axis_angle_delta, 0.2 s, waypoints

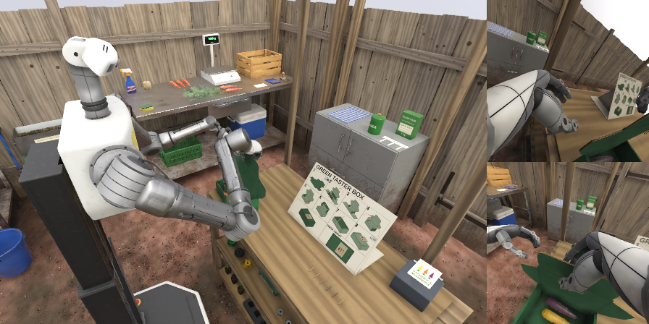R 602 152 1107, -5 42 -91, 99 12 0, 28, tips 15 28 134, 25 72 135, 7 72 135, -11 72 132. L 660 313 1034, 4 -88 -47, -100 -4 -1, 47, tips 13 -19 134, 25 -82 135, 6 -83 135, -12 -83 131. Base. Camera 124 -809 1822, 35 74 -57, 90 -43 0

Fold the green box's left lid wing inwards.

right position: -0.1 0.0 -0.7; rotation: -0.45 -0.89 -0.11 0.5; gripper: 1.7; thumb: 0.1 1.1 -0.2; index: 0.0 -0.7 -0.1; middle: 0.0 -0.5 0.0; ring: 0.0 -0.5 0.0
left position: -0.1 0.0 -0.1; gripper: 4.7; thumb: 0.0 0.0 -0.1; index: 0.0 -0.1 0.0; middle: 0.0 0.0 0.0; ring: 0.0 0.0 0.0
base: -0.1 0.0 0.0
